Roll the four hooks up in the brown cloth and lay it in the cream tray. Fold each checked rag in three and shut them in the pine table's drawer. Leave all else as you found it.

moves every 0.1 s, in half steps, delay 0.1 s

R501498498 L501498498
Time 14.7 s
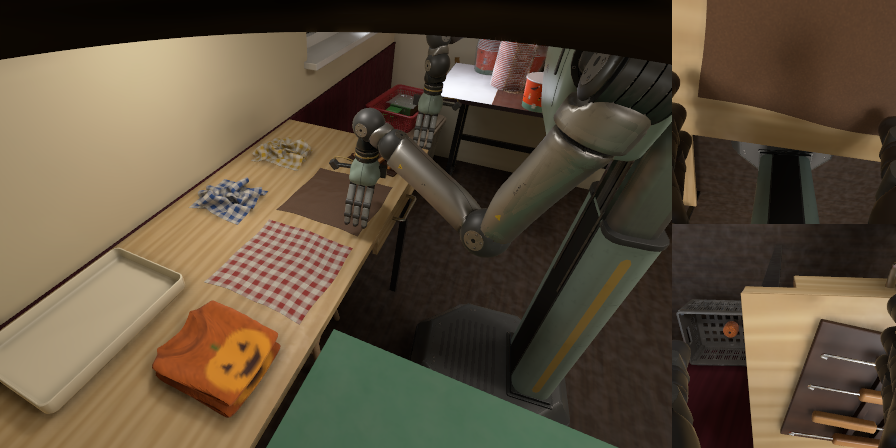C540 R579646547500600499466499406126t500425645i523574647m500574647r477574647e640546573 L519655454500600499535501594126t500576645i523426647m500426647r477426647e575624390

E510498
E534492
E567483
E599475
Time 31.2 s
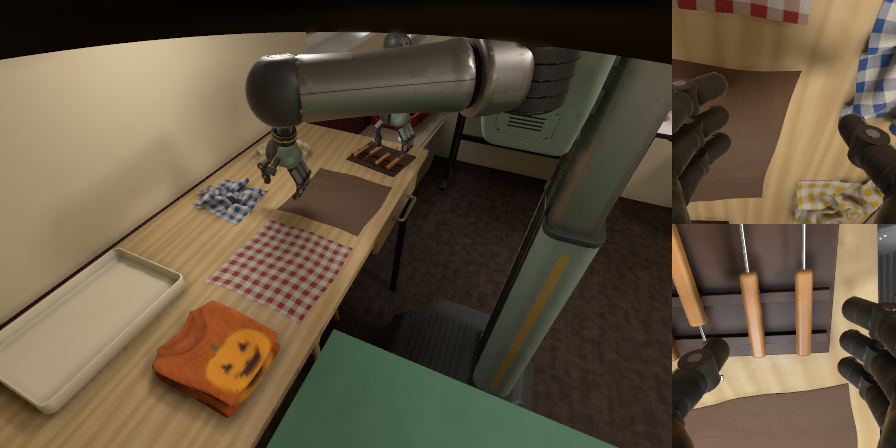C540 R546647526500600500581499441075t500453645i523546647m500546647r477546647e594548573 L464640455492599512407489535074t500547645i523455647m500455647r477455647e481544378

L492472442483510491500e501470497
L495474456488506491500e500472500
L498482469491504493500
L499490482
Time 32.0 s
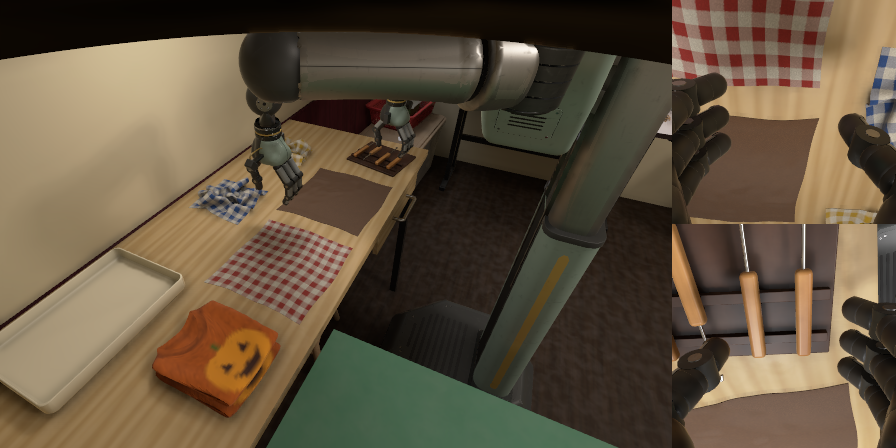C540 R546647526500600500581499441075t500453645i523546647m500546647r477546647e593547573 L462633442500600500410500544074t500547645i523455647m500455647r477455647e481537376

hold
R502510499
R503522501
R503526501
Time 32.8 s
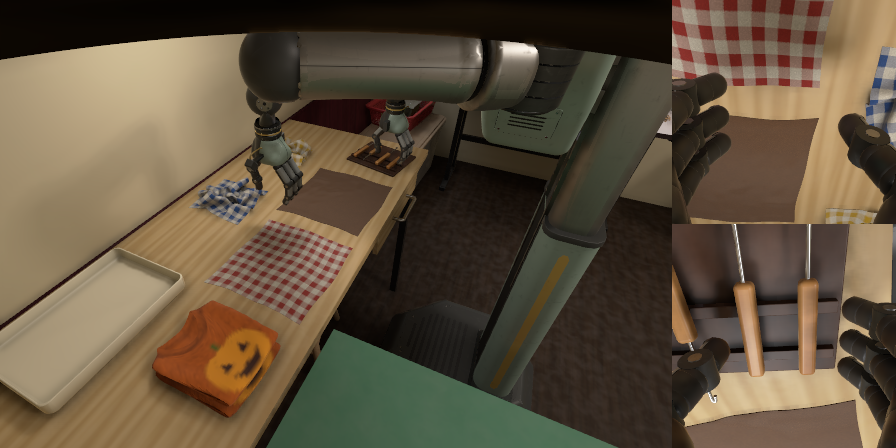C540 R546654526500600499581499441075t500453645i523546647m500546647r477546647e593551573 L462633442500600500410500544074t500547645i523455647m500455647r477455647e481537376

R503514501
R503510501
R502506499
R501504497
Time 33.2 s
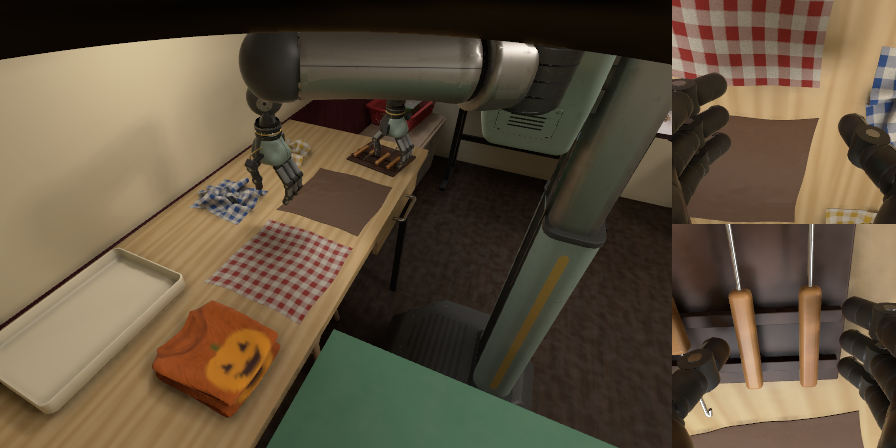C540 R547657526500600500581499441075t500453645i523546647m500546647r477546647e593553573 L462633442500600500410500544074t500547645i523455647m500455647r477455647e481537376

R501502497
R502500499
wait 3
R500500500t500502500i500499500m500499500r500499500
R501500502t500505500i500497500m500497500r500497500
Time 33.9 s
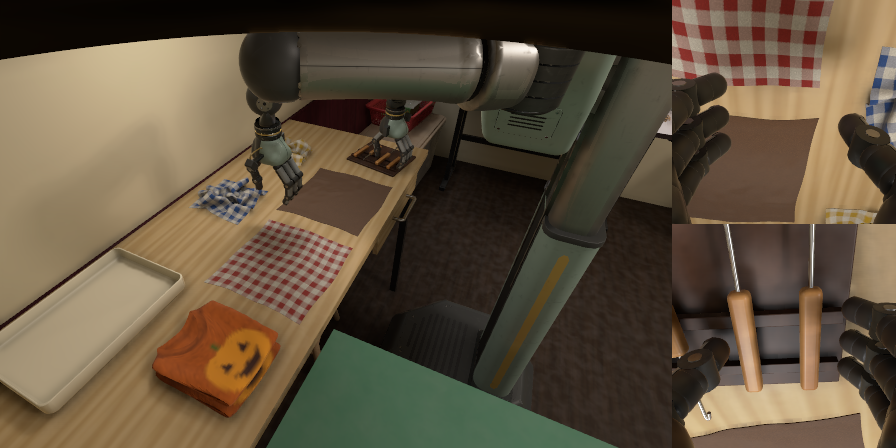C540 R547657526500600499581499441075t500453645i523546647m500546647r477546647e592553572 L462633442500600500410500544074t500547645i523455647m500455647r477455647e481537376

R499500503t500502500i500498500m500498500r500498500
R499500503t500504500i500496500m500496500r500496500
R499500503t500504500i500495500m500495500r500495500
R499498503i500498500m500498500r500498500
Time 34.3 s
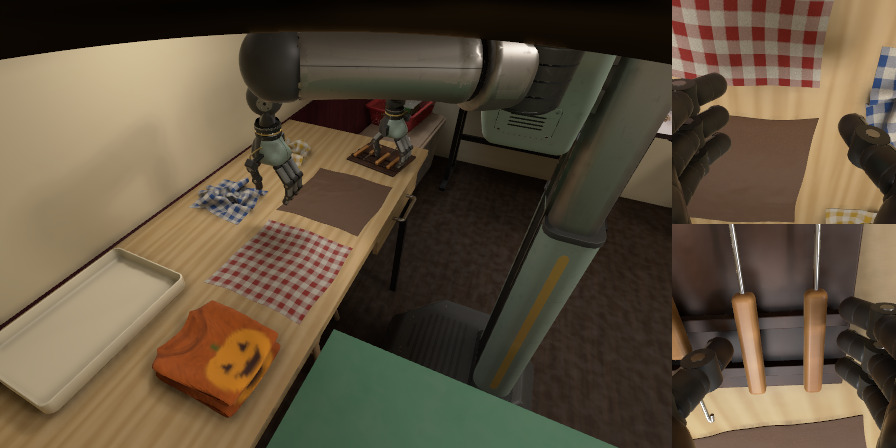C540 R546658527500600499581499441070t500456645i523544647m500544647r477544647e593553572 L462633442500600500410500544074t500547645i523455647m500455647r477455647e481537376

Rt500507500i500498500m500498500r500496500
R497498502i500499500m500499500
Rt500508499i500497500m500497500r500495500
R497498502t500504500i500498500m500498500r500496500
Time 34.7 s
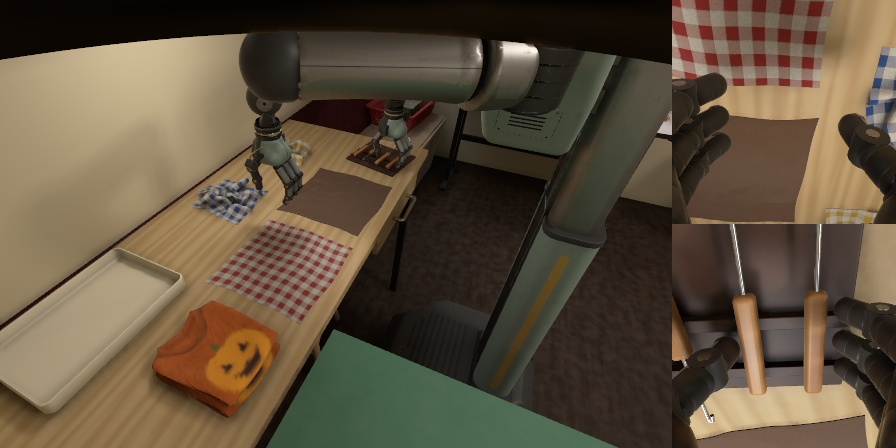C540 R546658527500600499581499441061t500462645i523540647m500540647r477543647e593553572 L462633442500600500410500544074t500547645i523455647m500455647r477455647e481537376

R497498502t500504500i500498500m500498500r500495500
Rt500500501i500500499m500500499r500497500
R500500500t500508498i500493499m500493499r500492499
R498500501t500501500i500499500m500499500r500499500
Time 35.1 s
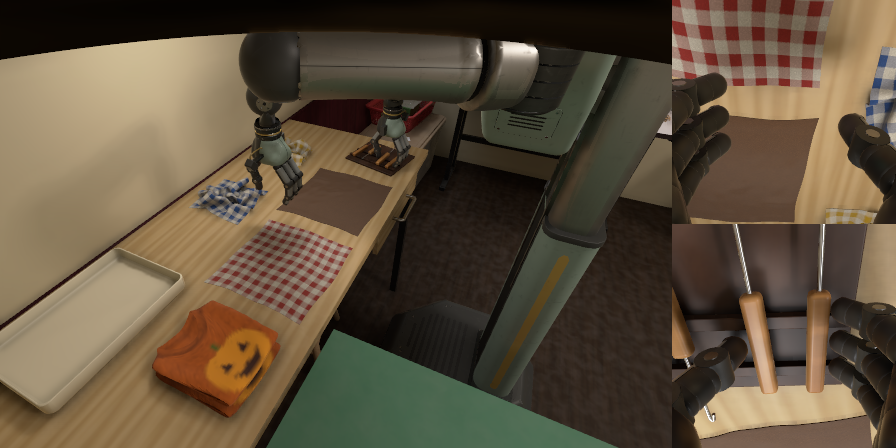C540 R545658528500600499581499441055t500466645i523538646m500538646r477539647e592553572 L462633442500600500410500544074t500547645i523455647m500455647r477455647e481537376

Rt500504500i500496501m500496501r500496500
R498498501t500502501i500496501m500496501r500495500
Rt500504501i500493500m500493500r500493500
Rt500504500i500495500m500495500r500491500
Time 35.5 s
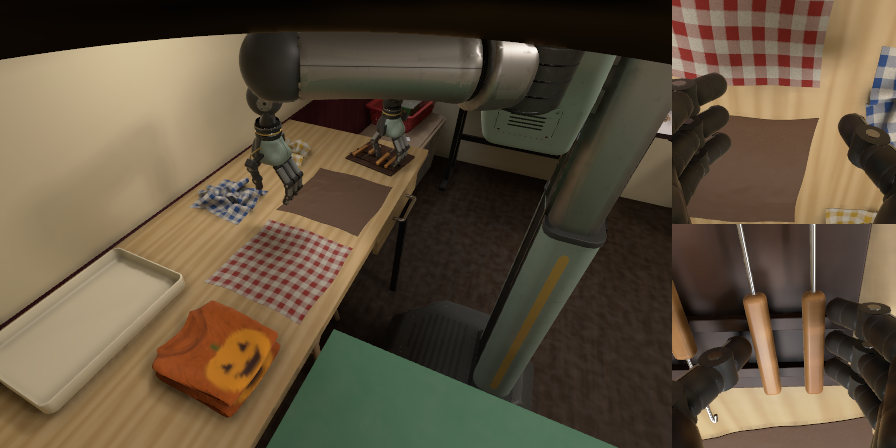C540 R544658528500600499581499441048t500469644i523535647m500535647r477535647e592553572 L462633442500600500410500544074t500547645i523455647m500455647r477455647e481537376

Rt500503500i500495500m500495500r500495500
Ri500495500m500495500r500495500
Ri500499500m500499500r500499500
Rt500504499i500499499m500499499r500498499
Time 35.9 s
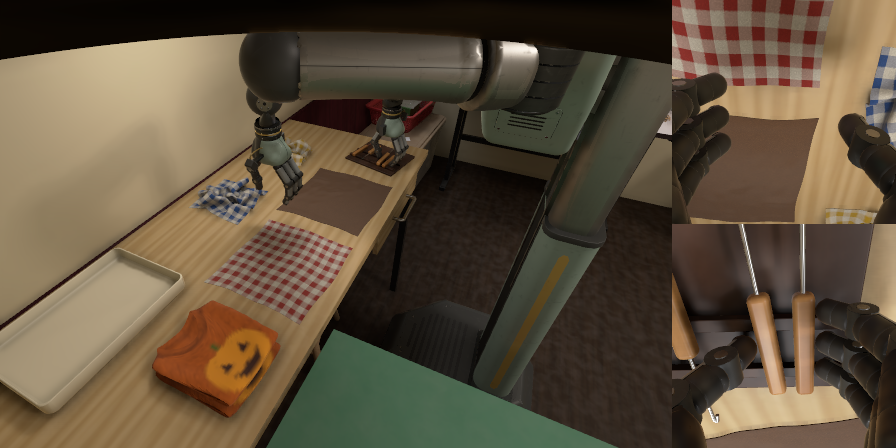C540 R544658528500600499581499441038t500472645i523528647m500528647r477528647e592553572 L462633442500600500410500544074t500547645i523455647m500455647r477455647e481537376

Rt500508498i500497499m500497499r500496499
R499498498t500511497i500495499m500495499r500494499
hold
Rt500507498i500496499m500496499r500495499
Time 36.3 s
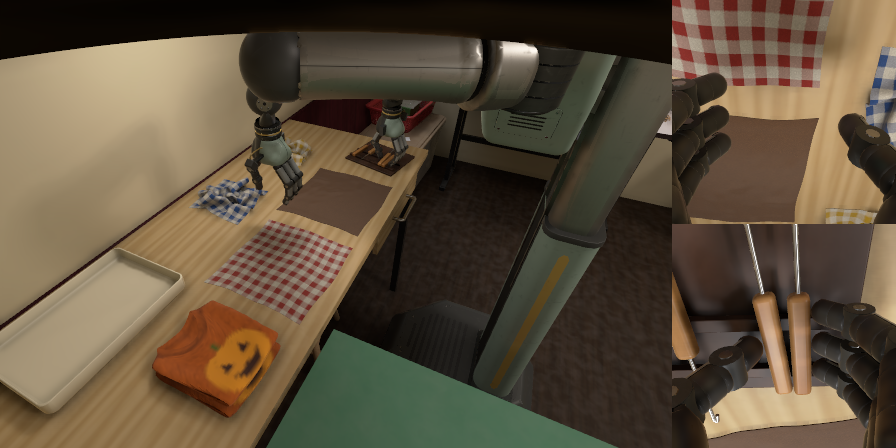C540 R544658528500600499581499441028t500480643i523525646m500525646r477525646e592553572 L462633442500600500410500544074t500547645i523455647m500455647r477455647e481537376

Rt500503500i500497500m500497500r500496500
Rt500505500i500496500m500496500
Rt500505499r500495499
Rt500507498i500495499m500496499r500495499
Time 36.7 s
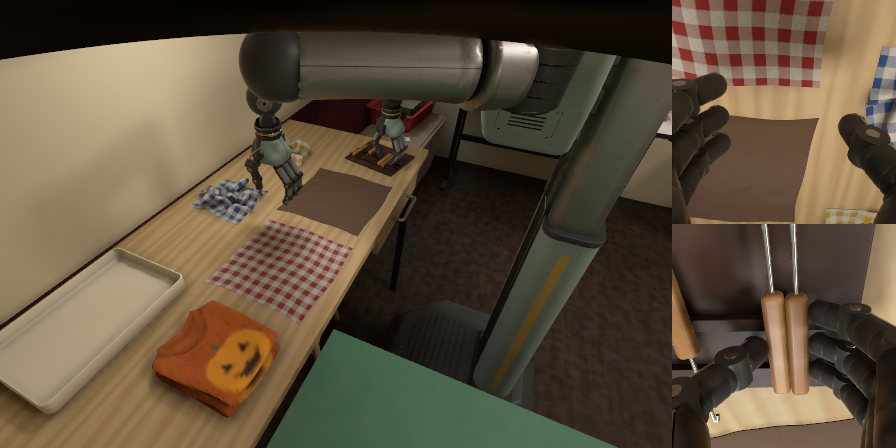C540 R544658528500600499581499441026t500480643i523524646m500524646r477524646e592553572 L462633442500600500410500544074t500547645i523455647m500455647r477455647e481537376

Rt500508498i500495499m500495499r500494499
hold
Rt500505498i500497499m500497499r500496499
Rt500507498i500496499m500496499r500495499
Rt500508497i500495499
Rm500495499
Rr500494498
hold
hold
Rr500494499
hold
hold
hold
hold
hold
hold
hold
hold
hold
hold
hold
hold
hold
hold
hold
Rt500509497
hold
hold
hold
hold
hold
hold
hold
hold
hold
hold
hold
hold
hold
hold
hold
hold
hold
hold
hold
hold
hold
hold
hold
hold
hold
Rm500496499
Rt500506498i500497500m500497500r500496499
Rt500508497i500496499m500496499r500495498
Ri500495499
Rt500509497m500495499r500494499
Rr500494499
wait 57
R502488499
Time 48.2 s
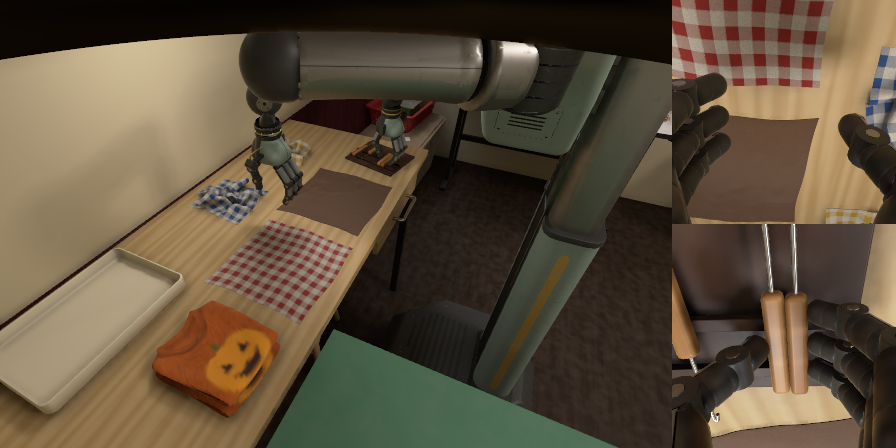C540 R544658528500600499581499441025t500481644i523523646m500523646r477523647e592553572 L462633442500600500410500544074t500547645i523455647m500455647r477455647e481537376

R501478497
R500474496
R500476496
R498482497
